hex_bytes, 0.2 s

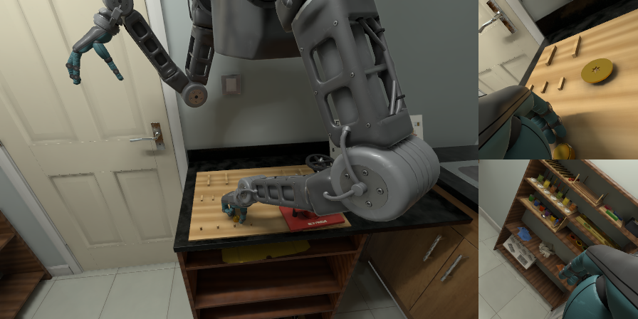R -426 124 695, 0 100 0, -94 0 -34, 96, tips 15 -12 123, 21 106 124, 4 106 125, -13 107 122. L -22 579 571, 0 100 0, 65 0 -76, 37, tips 15 -21 124, 24 -73 125, 6 -73 125, -10 -40 66. Base. Camera 1465, -1 51 86, 100 2 0

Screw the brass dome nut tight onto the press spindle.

8008008008008008000008008008008008008008008008008008008007FD802814800800800D558007A780080084D80080085B800800800800800800800
